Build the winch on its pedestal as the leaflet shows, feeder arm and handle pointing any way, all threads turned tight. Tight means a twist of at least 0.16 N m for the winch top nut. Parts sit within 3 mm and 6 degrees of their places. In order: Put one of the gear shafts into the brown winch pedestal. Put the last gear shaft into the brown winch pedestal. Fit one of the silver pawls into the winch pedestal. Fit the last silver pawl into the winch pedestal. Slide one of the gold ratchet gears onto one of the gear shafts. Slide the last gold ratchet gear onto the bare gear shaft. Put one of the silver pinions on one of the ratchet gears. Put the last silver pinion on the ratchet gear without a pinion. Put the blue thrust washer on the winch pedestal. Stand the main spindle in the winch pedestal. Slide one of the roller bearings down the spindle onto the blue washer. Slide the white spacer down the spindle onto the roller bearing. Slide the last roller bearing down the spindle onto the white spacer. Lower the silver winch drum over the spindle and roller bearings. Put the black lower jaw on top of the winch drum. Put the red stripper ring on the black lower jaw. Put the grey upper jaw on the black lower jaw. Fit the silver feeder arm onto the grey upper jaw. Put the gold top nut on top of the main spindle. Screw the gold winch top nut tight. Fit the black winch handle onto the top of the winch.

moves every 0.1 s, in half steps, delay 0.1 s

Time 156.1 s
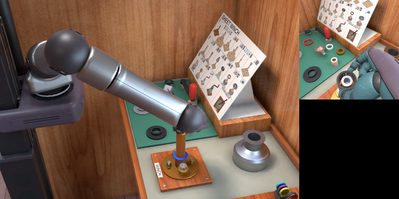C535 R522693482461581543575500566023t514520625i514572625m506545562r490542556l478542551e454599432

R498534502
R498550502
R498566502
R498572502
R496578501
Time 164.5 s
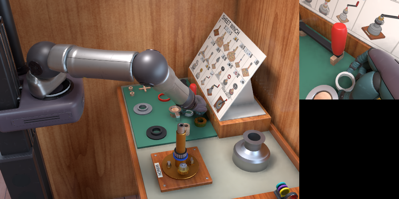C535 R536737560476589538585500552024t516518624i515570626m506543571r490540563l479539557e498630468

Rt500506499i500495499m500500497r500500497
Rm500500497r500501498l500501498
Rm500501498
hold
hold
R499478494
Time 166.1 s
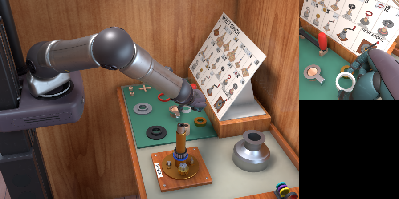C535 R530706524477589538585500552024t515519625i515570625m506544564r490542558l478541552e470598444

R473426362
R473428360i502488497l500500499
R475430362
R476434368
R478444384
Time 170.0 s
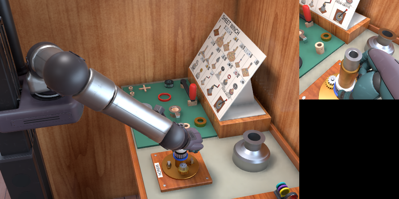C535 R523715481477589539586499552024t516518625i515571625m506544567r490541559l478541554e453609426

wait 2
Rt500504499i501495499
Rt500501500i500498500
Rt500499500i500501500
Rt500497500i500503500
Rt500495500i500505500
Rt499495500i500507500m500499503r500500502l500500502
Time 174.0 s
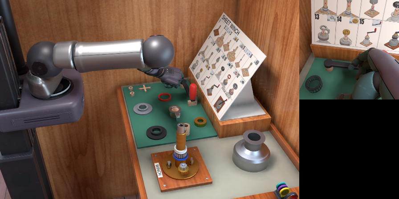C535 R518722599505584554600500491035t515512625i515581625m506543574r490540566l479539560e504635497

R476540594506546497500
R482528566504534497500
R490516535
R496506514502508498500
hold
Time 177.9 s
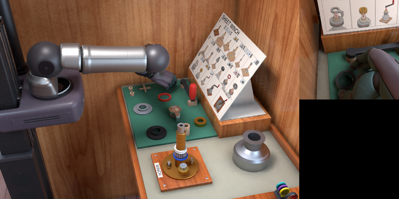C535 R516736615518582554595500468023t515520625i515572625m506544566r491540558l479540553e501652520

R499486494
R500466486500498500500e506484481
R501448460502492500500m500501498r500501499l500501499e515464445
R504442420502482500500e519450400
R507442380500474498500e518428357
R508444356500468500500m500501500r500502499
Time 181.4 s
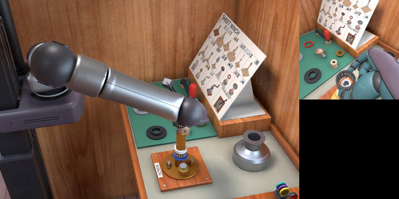C535 R522685481462582543575500566024t515520625i514572625m506545563r490543556l478542551e447602427

hold
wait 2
R498502502502500500500
R500508502
R500524502
R500536502
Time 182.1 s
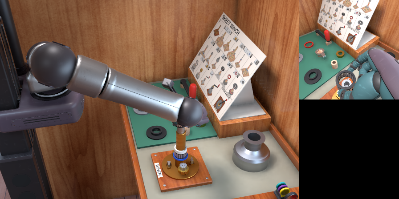C535 R522686481462582544575500566024t515520625i514572625m506545563r490543556l478542551e447603426

R498540500
R498532500
R498524502
R498522502
R498532502
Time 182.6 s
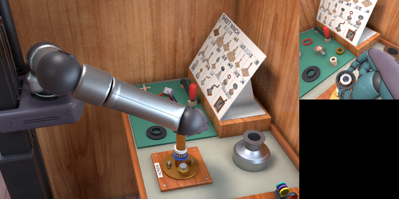C535 R522694481462581544575500566024t515520625i514572625m506545563r490543556l478542551e449608425

R496546501
R496560501
R498566502
R498560502
R496550501
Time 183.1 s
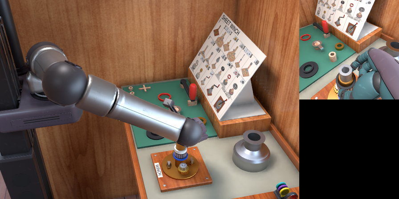C535 R522705481462581544575500566024t515520625i514573625m506545563r490543556l478542551e453616424

R496534501
R496524501
hold
hold
R498500502
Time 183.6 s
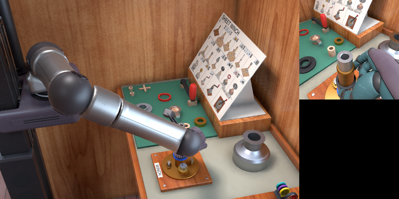C535 R522712481462581544575500566024t515521625i514573625m506545563r490543556l478542551e454619423

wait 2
Rt500506499i501493499
Rt499500500i500500501
Rt500498500i500502500
Rt500496500i500504500
Rt500493500i500507499m500499503r500499502l500499501
Rt500495500i500505500m500499506r500497503l501497503
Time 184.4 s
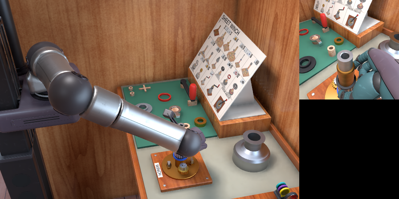C535 R522712481462582544575500566029t515517625i514576626m506545563r490543556l478541551e454619423

Rm500500506r500498506l500498505
Rm500500506r500499504l500499503
Ri501499500m500499505l500500502
Rm500499504r500500502l501500502
hold
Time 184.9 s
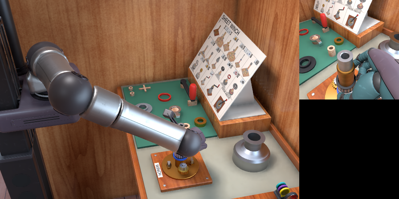C535 R522712481462582544575500566034t515513625i515580626m506543573r490540563l479539557e454619423

Rr500500502
Rt500501500m500500501r500500502l500500502
Rr500500502
R500496500r500500502l500500502
R510486487
R525476477498502498500t500494500i500506500
R549472476495506495500t500482500i500518500
R572476487487512490500t500480500i500519500
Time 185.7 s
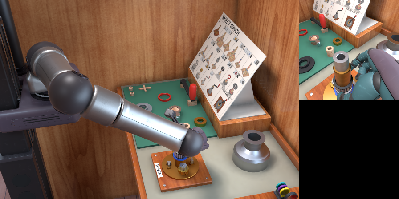C535 R524710479462582544576500566035t515513625i515581626m506543574r490540566l479539560e454619423

R600484509478522483500
R622492528471530478500
R634498539465536477500
R642502544461538477500
R643504546458538479500
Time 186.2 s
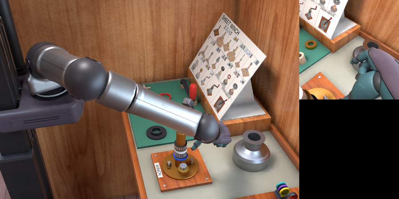C535 R550708481481593532587501550064t515493624i515600626m506543574r490540566l479539560e468611435

R641502546458538481500
R634500543460536483500
R622498540464532485500
R597498530471526488500
R570496523479518491500
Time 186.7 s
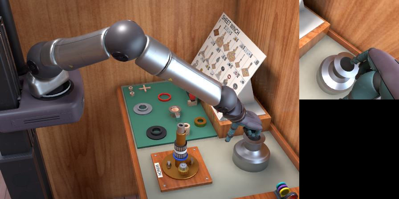C535 R579709489497600508597501526064t515493625i515600626m506543574r490540566l479539560e489602466

R539496511487510494500
hold
R504498501
hold
hold
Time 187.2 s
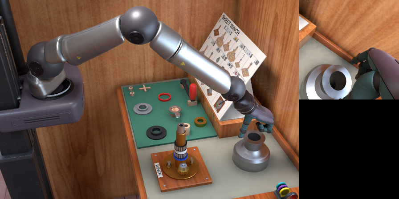C535 R587709491500600500598500520064t515493625i515600626m506543574r490540566l479539560e492601475

hold
hold
hold
R496500498
hold
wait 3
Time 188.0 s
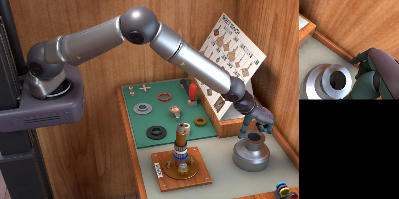C535 R587709491500600500598500520064t515493625i515600626m506543574r490540566l479539560e492602475

Ri501501500m500500504
Rt500498499i504503499m499504522
Rt500496499i507505499m498527543
Rt500495499i507505499m499552544
Rm500555525
Rm502536506
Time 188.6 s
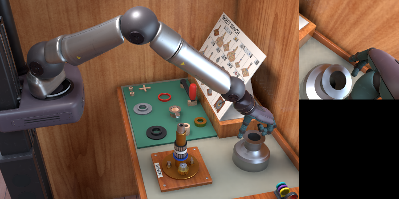C535 R587709491500600500598500520094t515488623i523605625m505590626r490540566l479539560e492602475

Rm502516500
Rm501506500
hold
R498500502t500505501i500495501m500495499
R497512506
R495524509
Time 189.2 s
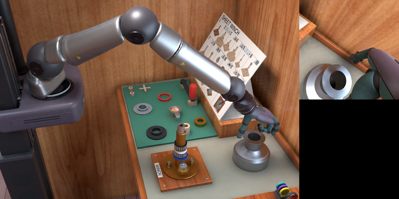C535 R587709491500600500598500520096t515491624i524602625m506603625r490540566l479539560e492602475

R495530511498502500500
R495530509
R495526509
R495522505
R498512504
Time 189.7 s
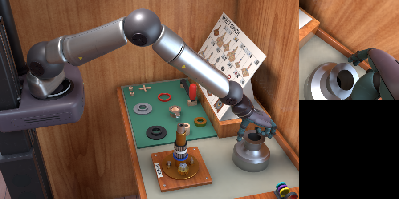C535 R586716493500600500598500519093t515493624i524600625m506601625r490540566l479539560e494605477

R498506502
hold
Rt500507501i500495500m500494501
hold
Rt500506500i500496500m500494500
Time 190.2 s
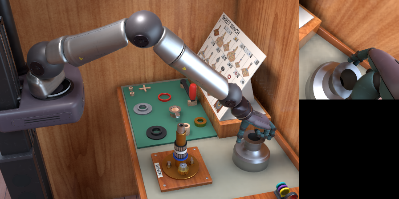C535 R586717493500600499598500519086t515496624i523597626m506598625r490540566l479539560e495605477

Rt500504500i500496500m500495500
Rt500503500i500495500m500495500
Rt500504500m500495500
Rt500504500i500496500m500495500
Rt500504500i500495500m500495500
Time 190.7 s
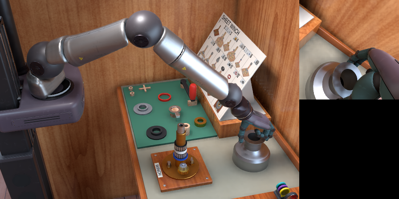C535 R586717493500600499598500519073t515502625i523591625m506590625r490540566l479539560e495605477

Rt500504500m500495500
Rt500500499i501500500m500495500
Rt500499500i500501500m500495500
Rt500504500i500497500m500499499
Rt500514500i499493500m500495499r500500498l500501498
Rt501522499i499489500m500491498r500500497l501500497
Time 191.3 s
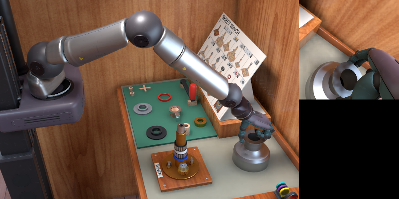C535 R586717493500600499598500519065t515506624i524587625m506584625r490540566l479539560e495606477

Rt501522499i499489500m500489499l501500497
Rt501522498i499487499m500488498r500500497l501501497
Rr500500497l501500498
Rl500500498
Rr500500497l500500498
hold
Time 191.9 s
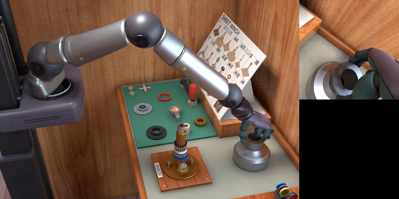C535 R586718493500600499598500519060t515509625i524585625m506582625r491540560l479540554e495606477

Rr499501497l500501498
hold
R498494500
R498492500r500501499l500501499
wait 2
R496472499r500501499
R490448501
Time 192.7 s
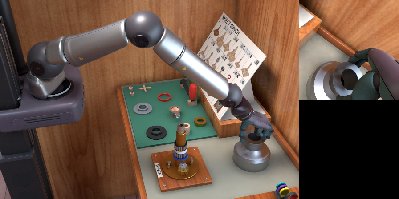C535 R586717493500600499598500519060t515508625i524585625m506582625r490542557l478542551e494605477

R468420498
R442398497
R420386494
R408378494
R402378496
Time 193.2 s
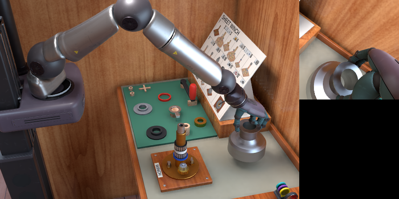C535 R576699492500600499598500519060t515508625i524585625m506582625r490542556l478542551e482585476

R400378495
R398380493
R394382491
R389390488
R381400483
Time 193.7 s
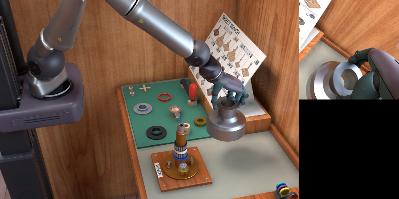C535 R555674491501600499598499519060t515508625i524585625m506582625r490542556l478542551e457565476

R371422471
R366446463
R372474460
R390498464
R426530477
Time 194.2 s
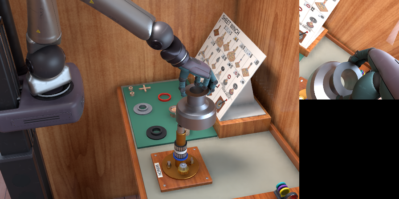C535 R528662484501600499598500519060t515508625i524585625m506581625r490542556l478542551e430556477

R463556487
R487564494
R496556498
R498534500t500522497r500501499
hold
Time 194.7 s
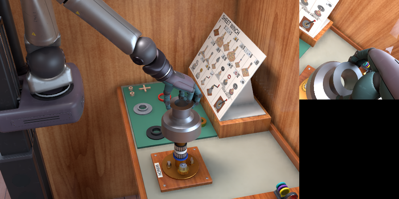C535 R521673482500600500598500519060t515508624i524585625m506581625r490542556l478542551e433559470

hold
hold
hold
hold
R498496500
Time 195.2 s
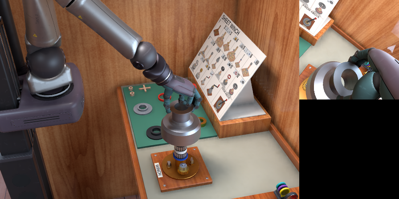C535 R521675482500600500598500519060t514508624i524585625m506581625r490543556l478542551e434559470

hold
hold
R500498502502500500500
R499502504
R499518504
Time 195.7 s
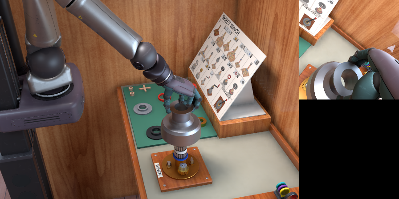C535 R521675482500600500598500519060t514508624i524585625m506581625r490543556l478542551e435559469

R498534502
R496548501
R498554500
R498558500
R498558502
